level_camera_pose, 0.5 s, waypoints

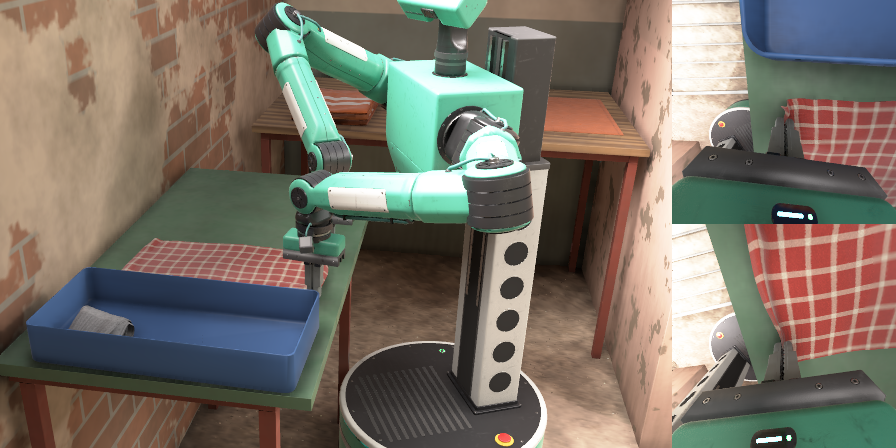R -10 706 1449, -2 100 0, -99 -2 14, 2. L -32 707 1265, 0 100 -1, -95 0 31, 2. Base. Camera 731, 1 41 91, 100 -2 0
R498677612498600500401498514002 L492677566500600499405500531002 B500500500

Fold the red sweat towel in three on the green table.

R484662614498600500401498514000 L478663568500600500405500531000
